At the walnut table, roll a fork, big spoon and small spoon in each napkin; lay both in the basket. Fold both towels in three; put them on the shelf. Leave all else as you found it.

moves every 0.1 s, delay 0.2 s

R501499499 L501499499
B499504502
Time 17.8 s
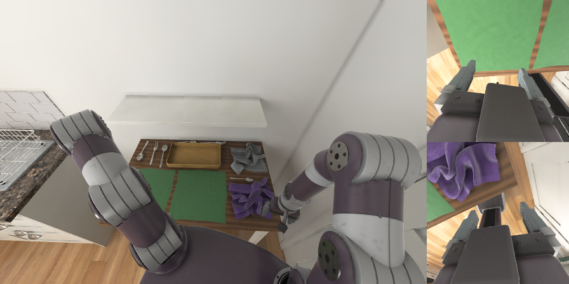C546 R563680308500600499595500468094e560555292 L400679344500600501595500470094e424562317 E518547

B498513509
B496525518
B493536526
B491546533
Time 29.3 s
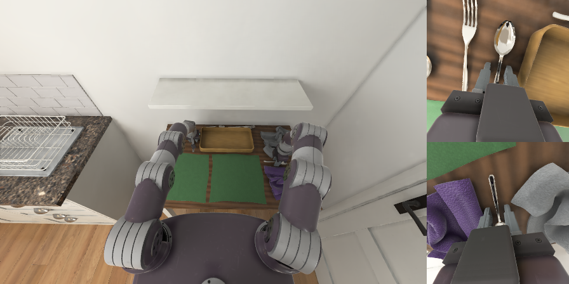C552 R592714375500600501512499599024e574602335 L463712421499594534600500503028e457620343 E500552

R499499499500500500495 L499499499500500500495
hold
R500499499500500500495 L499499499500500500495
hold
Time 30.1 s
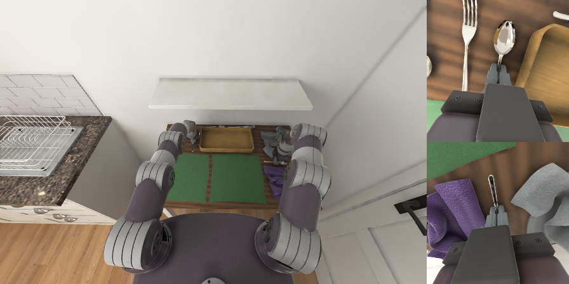C552 R592714376500600500512500599006e575603335 L463712421499594534600500503008e457620343 E500552

R500499499501500500497 L499499498
hold
hold
R499499499500500500505
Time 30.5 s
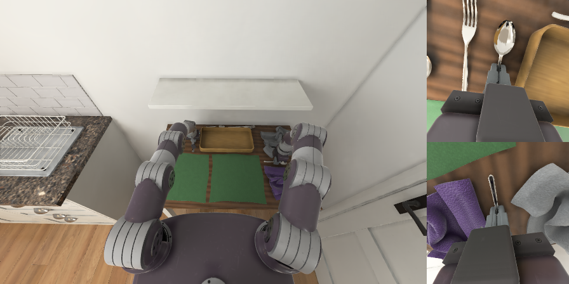C552 R592714375500600501512499599005e575602335 L463712421499594534600500503007e457619343 E500552

hold
hold
hold
hold
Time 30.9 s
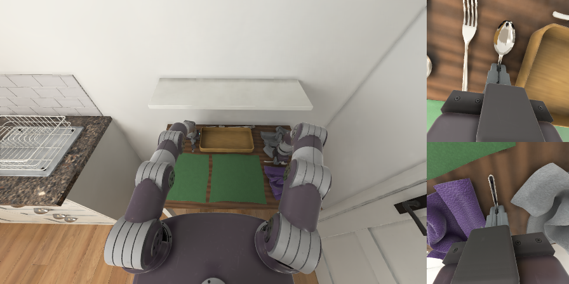C552 R592714375500600501512499599005e575602335 L463712421499594534600500503007e457619343 E500552

R499498499 L499494496
R499497499 L499489492500501500500
R499495499 L499483486500503500500
R499493498 L500480480500504500500
R499492498 L500480472500507499500
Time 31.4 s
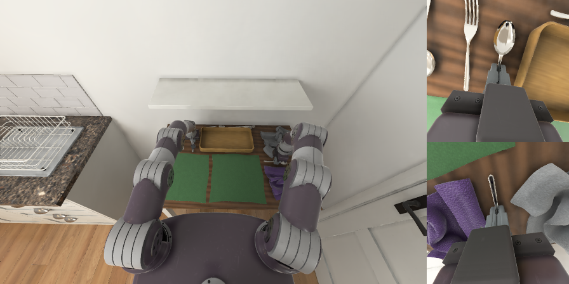C552 R592714375500600501512499599005e575602334 L463709419499594534600500502007e457615343 E500552

R500491499 L501483465499509499500
R500491499 L502487460499511500500
R499492499 L503490458499513500500
R499492498 L505493460499514500500
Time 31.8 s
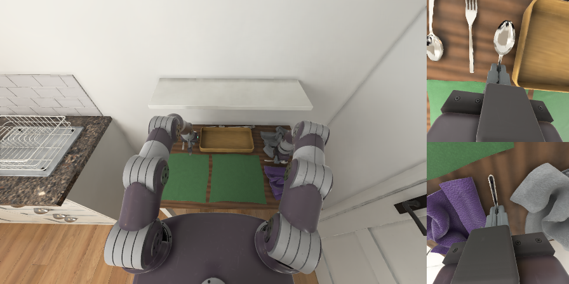C552 R592711375500600501512499599005e574599334 L463701406504594535600499491007e456598340 E500552

R499491499 L508494464499514500500
R499491499 L513496469499515500500
R499492498 L517497473500516500500
R499492498 L520498478500517499500
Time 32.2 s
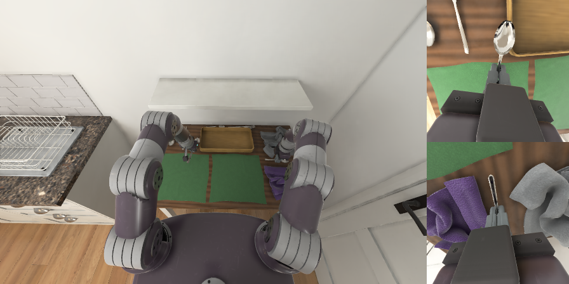C552 R592708375500600501512499599005e574597334 L466699391510594533596500471007e456587334 E500552

R499491498 L522499482499517499500
R499492498500499500500 L523499484499517500500
R499492499 L524499484500517500500
R499492498 L524499484500517499500
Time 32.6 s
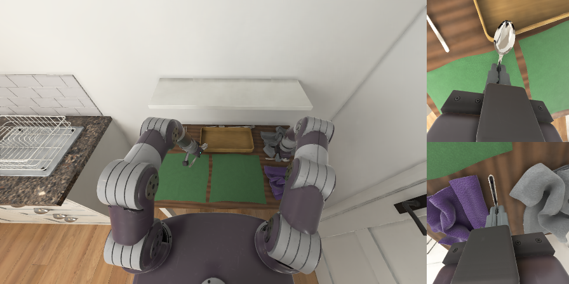C552 R592704375500600501512499599005e574594333 L475698382518594529585500448007e458587327 E500552

R498491497 L524499484500517499500
R498491497499499500500 L524499484500517499500
R498491498 L524499484500517500500
R498492498500499500500 L524499485500517500500
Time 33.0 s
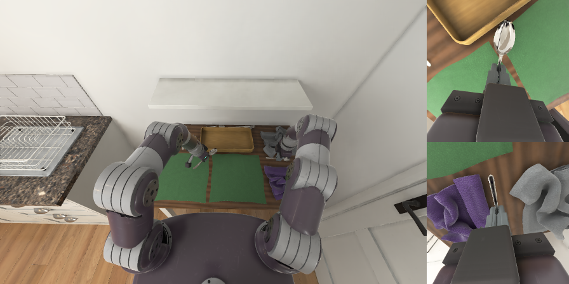C552 R592701374500600501511499599005e573591332 L486698375525594523569500427007e462588322 E500552

R499492498 L524499486500517499500
R499492497 L526500488499517499500
R498492497500499500500 L529501491500517500500
R498492497 L532502495500517500500
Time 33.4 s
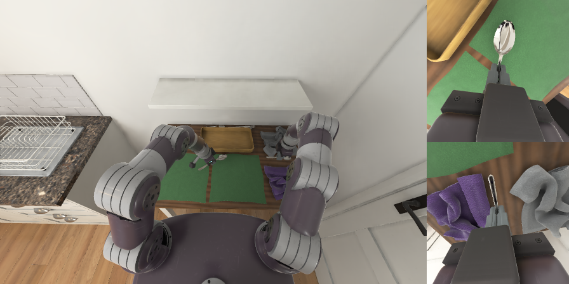C552 R592698374500600500510500600005e573588332 L497698369530594516548500412007e466588320 E500552

R498492497 L535503497500517499500
R498492497500499500500 L536503499500517499500
R498492497 L535503500500516499500
R498491497500499500500 L532505501500514499500
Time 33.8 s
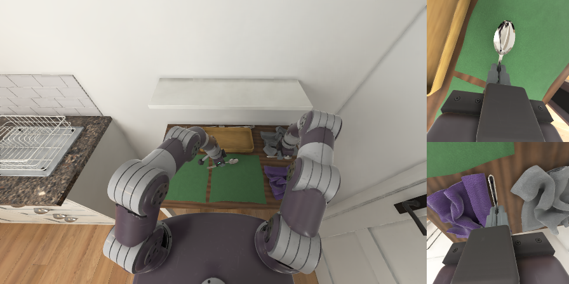C552 R591695373500600500509500600005e572585331 L512700367533594507523500403007e473592321 E500552

R498491497 L527506502500512499500
R498492497499499500500 L520508501500509499500
R498492498 L513510500501506499500
R498492498500499499500 L506511500
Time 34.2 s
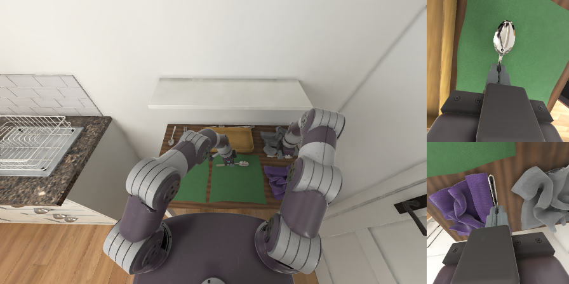C552 R591692372500600500507500600005e572582329 L526703368534594500503499400007e481600324 E500552

R498493497 L502511500500501500500
R498494497500499500500 L500508499
L499505499
L499502499501500499500
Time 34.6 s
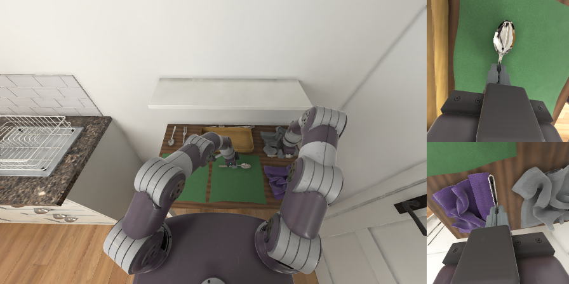C552 R590689371501600500506500600005e571580329 L529708368533594498498499400007e483606325 E500552

R499498499
hold
L499499499
hold
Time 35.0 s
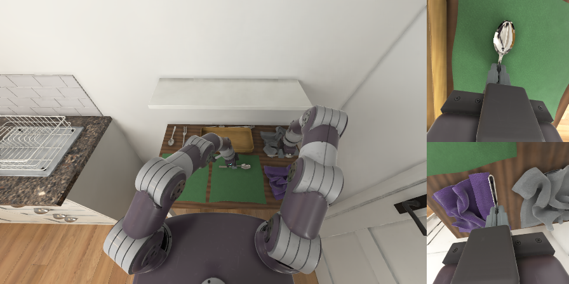C552 R590689371500600500505500600005e571580328 L529709368534594499498500400007e483607325 E500552

hold
L499500499
L499501499
L499502499
L499502499
L499501499
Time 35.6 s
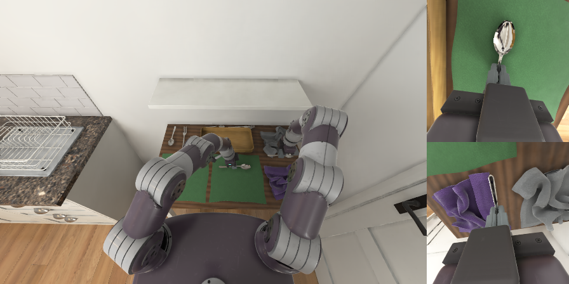C552 R590689371500600500505500600005e571580328 L529710368534594499498500400007e483608325 E500552

L499501499
hold
hold
hold
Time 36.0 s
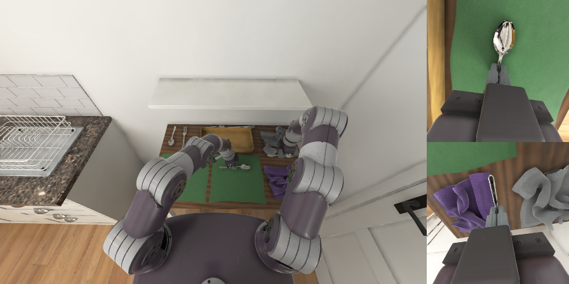C552 R590689371500600500505500600005e571580328 L529711368534594499498500400007e483609325 E500552

L499499499500500500513
hold
hold
hold
hold
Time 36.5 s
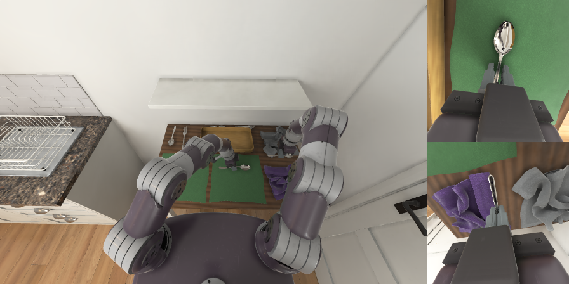C552 R590689371500600500505500600005e571580328 L529711368534594499498500400020e483609325 E500552

hold
L498494499500499500500
L495488499
L491481500500498500500
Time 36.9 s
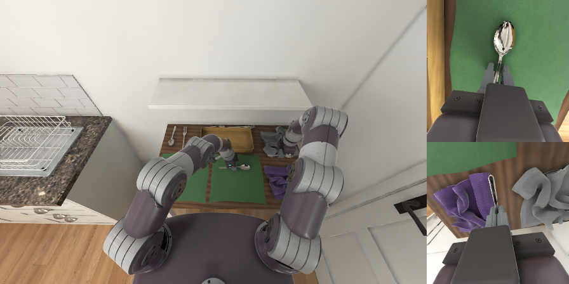C552 R590689371500600500505500600005e571580328 L529711368534594499498500400020e483609325 E500552

L487477500500496500500
L481477500500493500500
L475480501500491501500
L470484501500488501500
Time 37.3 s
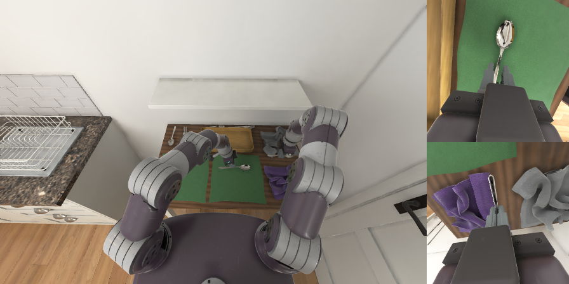C552 R590689371500600500505500600005e571580328 L524703368534594501503500400020e481602324 E500552

L466489501499485501500
L464492502499484502500
L463492502499484502500
L462493502499484502500
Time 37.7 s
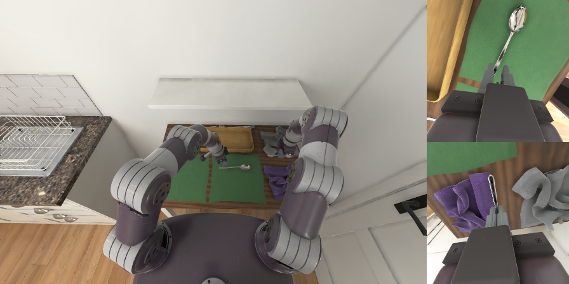C552 R590689372500600500505500600005e571580328 L511697370532594507523500403020e474592322 E500552

L462494502499483502500
L462494502500483502500
L462493503500483502500
L462495503499483502500
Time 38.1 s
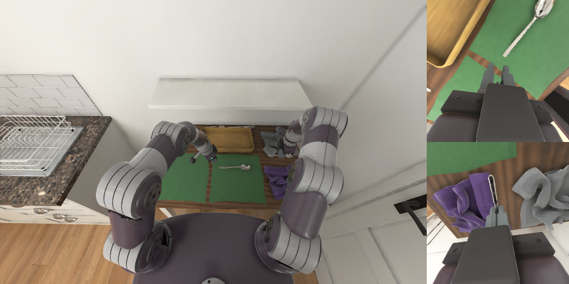C552 R590689372500600500505500600005e571580328 L495694371527595513546499411020e467586321 E500552

L462496505499483501500
R499499499 L462498510500484501500
L462501514501484501503
L463504517501485501500
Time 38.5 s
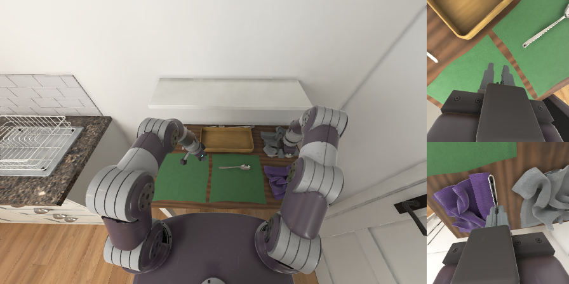C552 R590689372500600500505500600005e571580328 L479692374522596519567499426020e460582321 E500552

L463505521501485500500
L463506523501485500500
L463506524502485500500
L464506524502485500500
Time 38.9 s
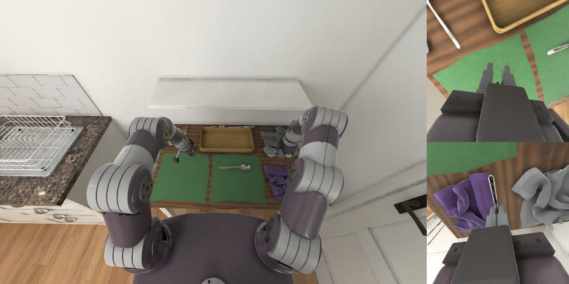C552 R590689371500600500505500600005e571580328 L463694382517596524582500443023e452584324 E500552

L464507524502485500504
L464507524502485500500
L463507524502484500500
L463507524502484500500
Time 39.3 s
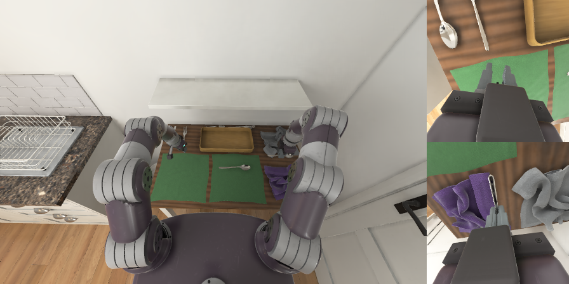C552 R590689371500600500505500600005e571580328 L448697393512595529593500463027e445589329 E500552

L465507524502485500503
L467506522502487501500
L471505519501488501500
L479503513501491500500
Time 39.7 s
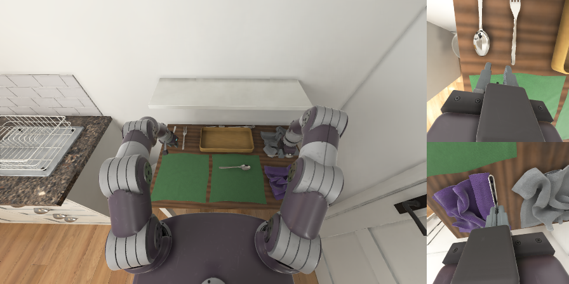C552 R590689371500600500505500600005e572580328 L433701403505594533599500485030e438597334 E500552

L485502509501494500500
L493501504501497500500
hold
hold
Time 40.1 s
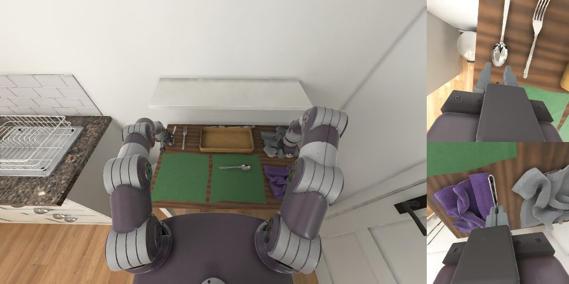C552 R590689371500600500505500600005e572579328 L424702409501594534600500496030e434603337 E500552

hold
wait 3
L501499499
hold
hold
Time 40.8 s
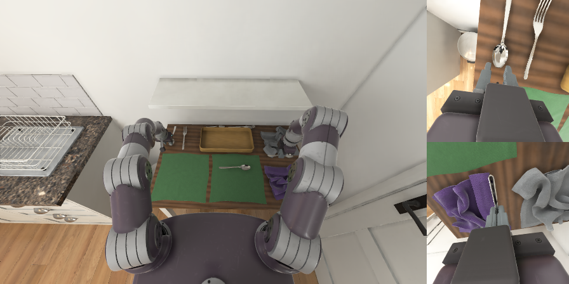C552 R590689371500600500505500600005e572580328 L424702409501594534600500497030e434603337 E500552

hold
R494499498500500501500
R487500498
R478501498501500502500
R470501497501499504500
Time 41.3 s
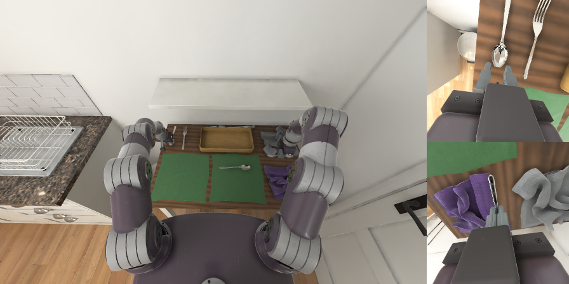C552 R589689371500600500505500600005e571579328 L424702409501594534600500497030e434603337 E500552

R463501497500499505500
R459502496500499506500
R459503496500499506500
R458504496500499506500
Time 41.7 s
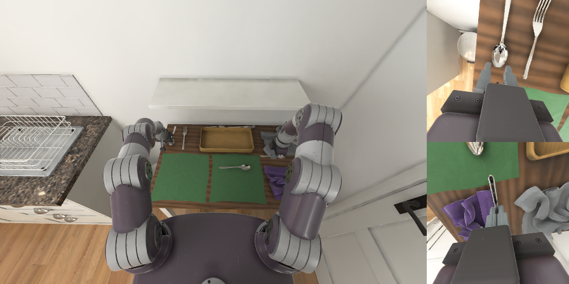C552 R577690371495600500505500600005e566578329 L424702409501594534600500497030e434603337 E500552

R458506497501500506500
R459507497501499506500
R459510496500499507500
R460511496500499507500
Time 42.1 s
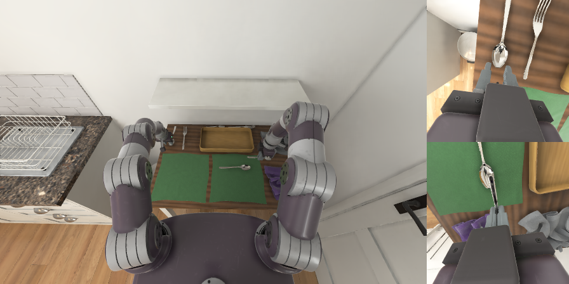C552 R559692369487599501504500600005e558577330 L425702409501594534600500497030e434603337 E500552

R464512497501499507500
R469511497501499506500
R477508497500500504500
R485504498500500503500
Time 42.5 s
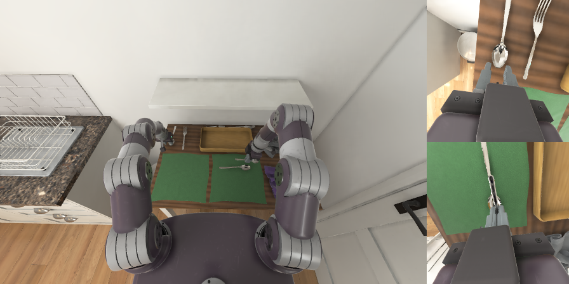C552 R542697368478598501502500600005e551580333 L425702409501594534600500497030e434603337 E500552

R493502499
hold
hold
hold
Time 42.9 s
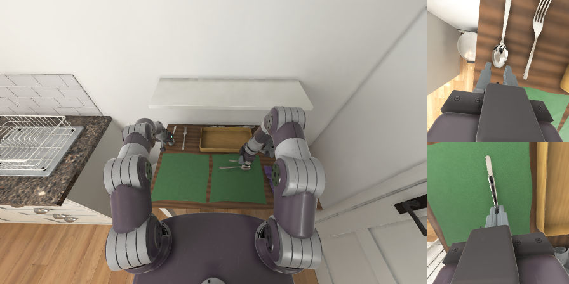C552 R535700368474597501502500600005e548583334 L425702409501594534600500497030e434603337 E500552

hold
hold
R501499499
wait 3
R500500498
R499502497
R498503497
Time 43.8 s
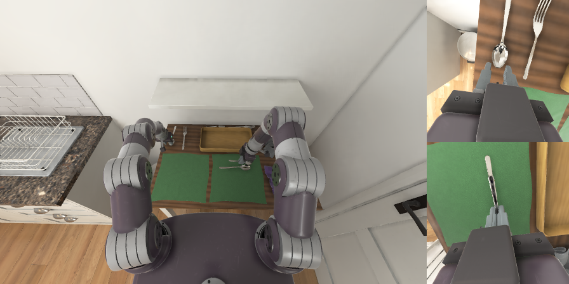C552 R535700368474597501502500600005e548583334 L425702409501594534600500497030e434603337 E500552

R498503498
R498504498
R498504497
R498504497
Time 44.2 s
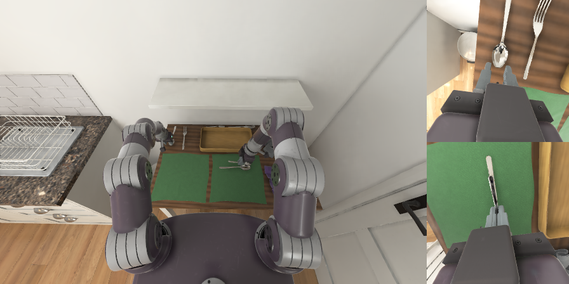C552 R535701367474597500502500600005e548584334 L425702409501594534600500497030e434603337 E500552

R499504497
R499504497
R498504497
R498504497
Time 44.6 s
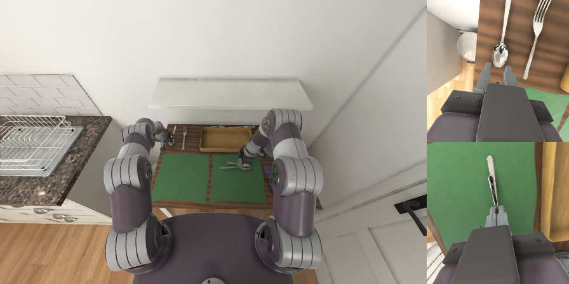C552 R534704366474597500502500600005e547586334 L425702409501594534600500497030e434603337 E500552

R498504498
R499504498
R500504499
R500503499
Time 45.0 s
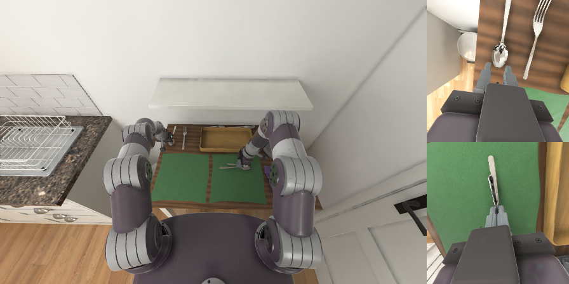C552 R533706366474597500502500600005e547587335 L425702409501594534600500497030e434603337 E500552

R500502499
R500502499
hold
R500501499
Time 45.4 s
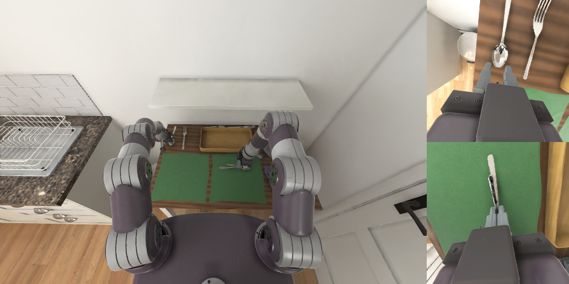C552 R533708366474597500502500600005e547589335 L425702409501594534600500497030e434603337 E500552

hold
hold
R501499499500500500513
hold
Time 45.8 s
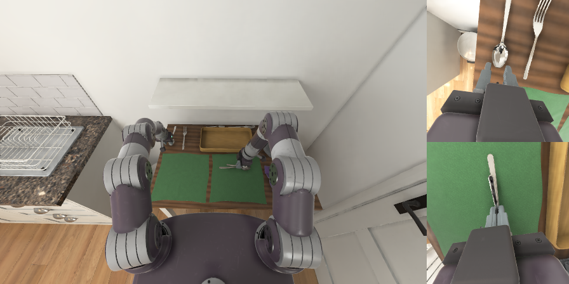C552 R533708366474597500502500600005e547589335 L425702409501594534600500497030e434603337 E500552

hold
hold
hold
hold
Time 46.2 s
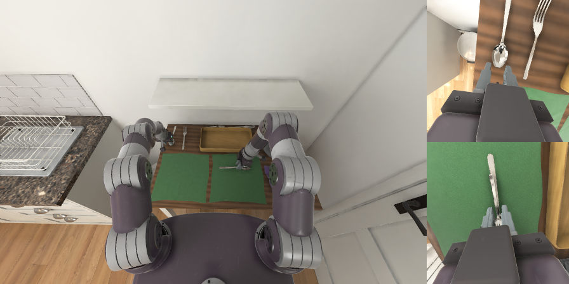C552 R533708366474597500502500600018e547589335 L425702409501594534600500497030e434603337 E500552

R501493498
R503486497
R507478495500499501500
R510472493500498502500
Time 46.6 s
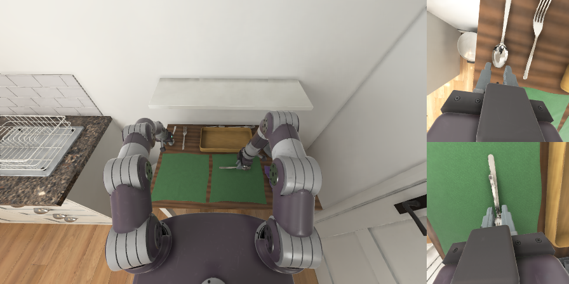C552 R533706365474597501502500600018e547588335 L425702409501594534600500497030e434603337 E500552

R515469488500497503500
R519469483500497504500
R523472478499495505500
R525474474499494505500
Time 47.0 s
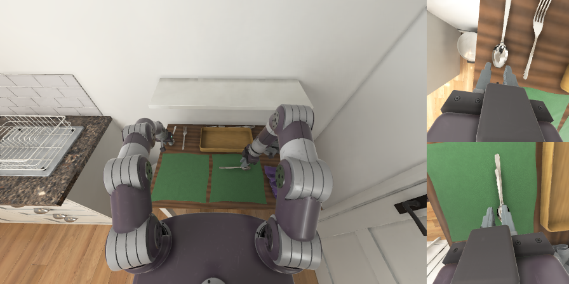C552 R539693361470595500498499600018e553576328 L425702409501594534600500497030e434603337 E500552

R527476472499494506500
R527476471498494506500
R527476471498494506500
R527477472498494506500
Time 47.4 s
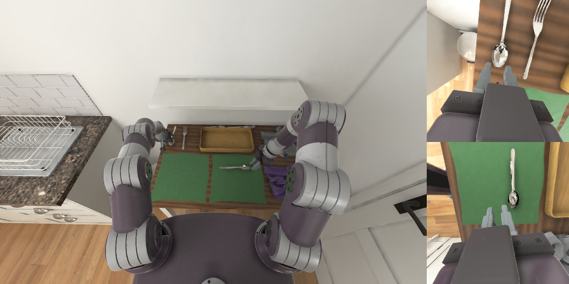C552 R549683351463593497491499600018e560569322 L425702409501594534600500497030e434603337 E500552

R525479473499494506500
R522481476499494505500
R516486482498496504500
R510491488499497503500
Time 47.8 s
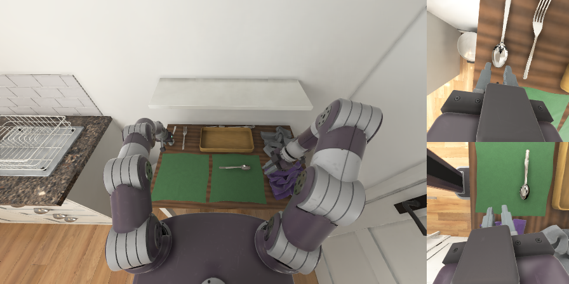C552 R560674340455589493483499598018e569563313 L424702409501594534600500497030e434604337 E500552

R505495494
hold
hold
hold
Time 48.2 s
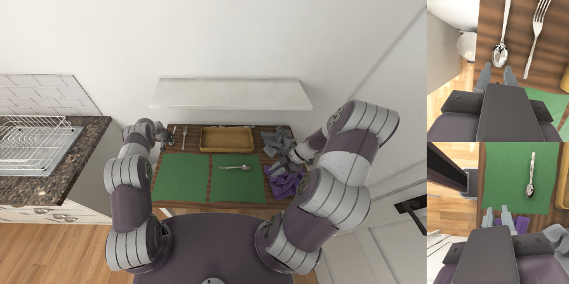C552 R564670336452587491479499598018e572561310 L424702409501594534600500497030e434604337 E500552

hold
R496498501501501498500
R492496505503502496500
R486493510505504493500
R480491513507506491500
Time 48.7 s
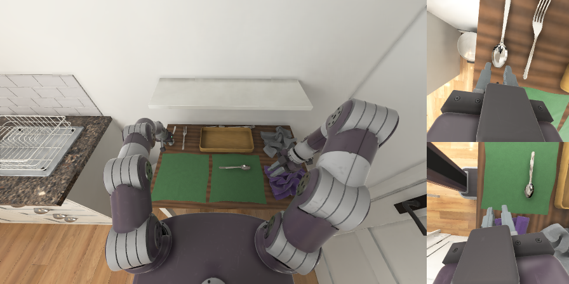C552 R563670337454588492480499598018e571561309 L424702409501594534600500497030e434604337 E500552

R476489516509507490500
R474487518510507489500
R474486519510507488500
R474486519510507488500
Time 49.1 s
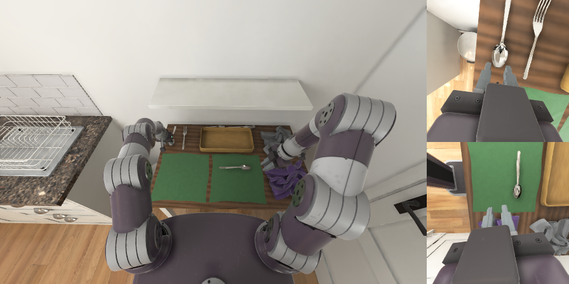C552 R554666343467594505488490599018e562554306 L425702409501594534600500497030e434604337 E500552

R475486519510508488500
R476486518509508488500
R479488515508506490500
R482491513507505492500 L500499499
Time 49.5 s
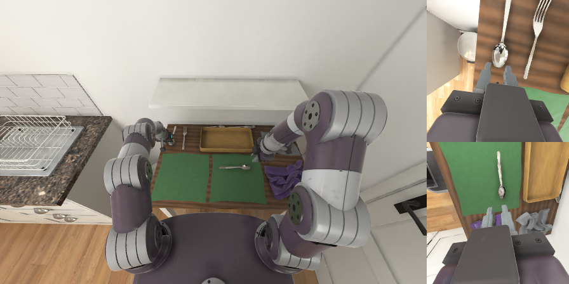C552 R543661352488597522496478597018e548548301 L425702410501594534600500497030e434604337 E500552

R484492511506505493500e484496502
R483490511506505493500e484499498
R481489512507506492500
R484490511507505492500
